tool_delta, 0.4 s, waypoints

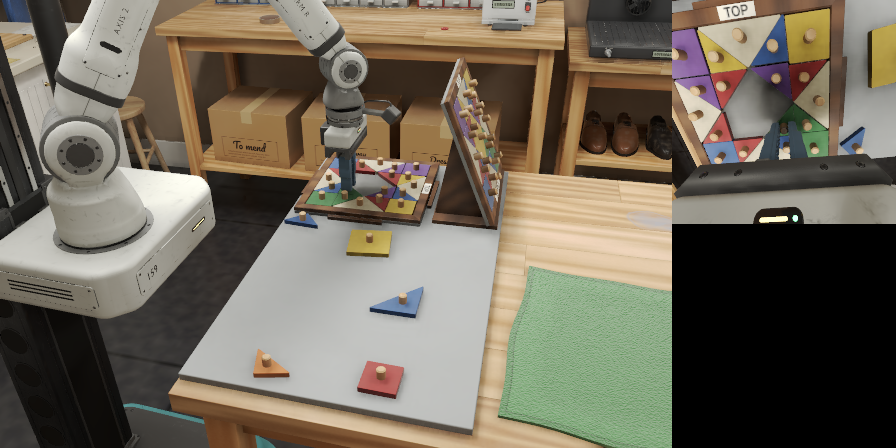R -2 561 1074, 0 100 0, -31 0 -95, 12. Base. Camera 1504, -2 52 85, 100 5 0

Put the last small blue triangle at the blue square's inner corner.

R500500497500500500510 B500500500
